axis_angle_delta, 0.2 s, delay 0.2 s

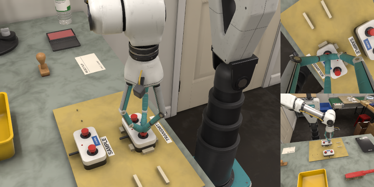R 374 207 69, 1 0 -100, 59 -81 0, 0, tips 0 -2 198, 4 4 198, -4 4 198. Camera 541 722 587, -23 -76 -61, -95 30 -1

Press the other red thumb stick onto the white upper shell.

position: 0.1 0.0 2.9; rotation: -0.88 0.39 0.25 0.4; gripper: 2.9; thumb: 0.0 -2.7 0.1; index: 2.1 1.1 0.1; middle: -2.1 1.1 0.1
